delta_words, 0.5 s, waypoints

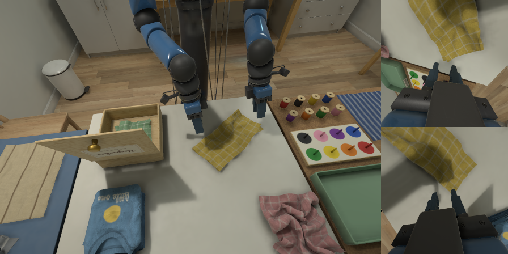R 10 518 375, 20 96 -21, 7 -23 -97, 33. L 239 515 435, 20 96 -21, -7 23 97, 30. Base. Camera 609, -3 81 58, 100 4 0

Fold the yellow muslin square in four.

R right 30 down 6 away 24 tipaway 8 cw 21 tipleft 1 open 4 L left 13 down 7 near 58 tipaway 8 cw 21 tipleft 2 open 5 B500500500
